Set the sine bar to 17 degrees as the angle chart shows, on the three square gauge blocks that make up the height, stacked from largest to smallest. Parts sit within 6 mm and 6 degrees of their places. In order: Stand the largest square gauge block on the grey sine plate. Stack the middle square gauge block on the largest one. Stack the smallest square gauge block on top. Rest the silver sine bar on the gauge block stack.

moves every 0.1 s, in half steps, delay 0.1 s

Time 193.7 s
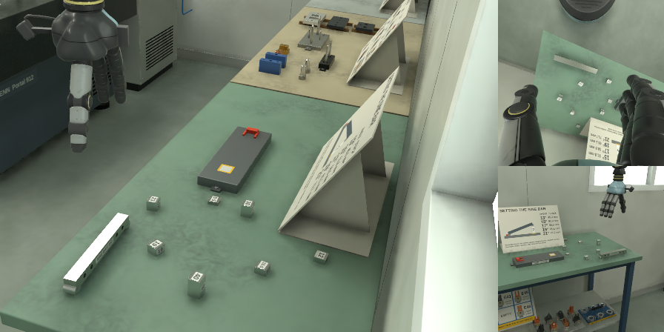C530 R443604461500600500499500600152t500408676i530590678m500590678r470590678e366449449

hold
B505500501
B518500504
B533500509
B545500512
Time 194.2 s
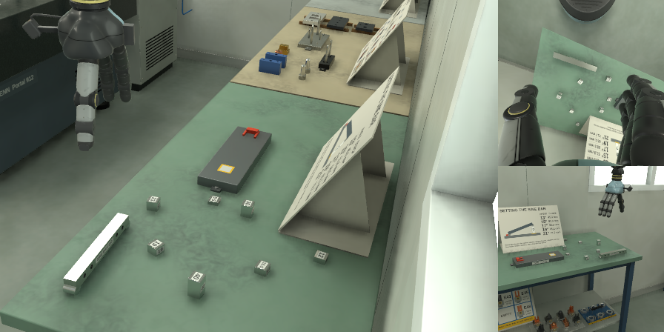C530 R448603462501600501498499600152t500408676i530590678m500590678r470590678e369449449

B551501513
B549501513
B540500509
B526500505
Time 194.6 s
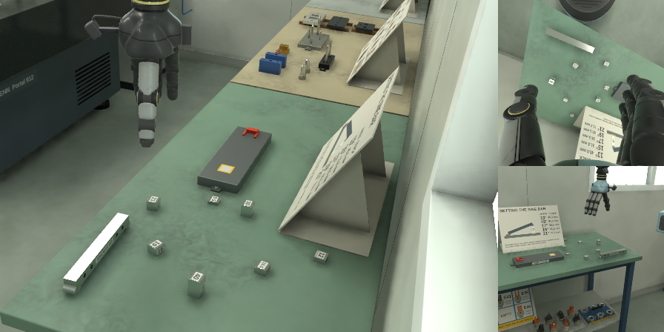C530 R470604469500600500494500600152t500408676i530590678m500590678r470590678e390449453

hold
hold
hold
hold
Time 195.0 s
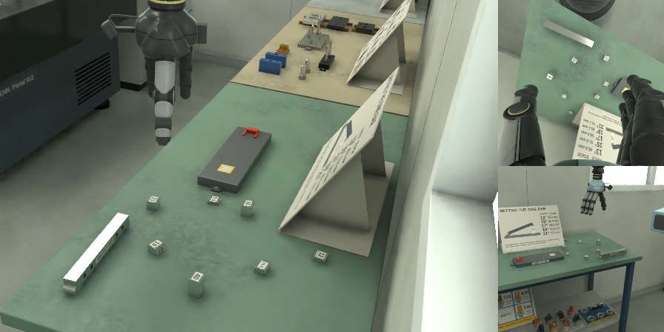C530 R473603471500600500493500600152t500408676i530590678m500590678r470590678e396449454

hold
Ri500504499r500504499
Ri500514494r500514494
Ri500522488r500522488
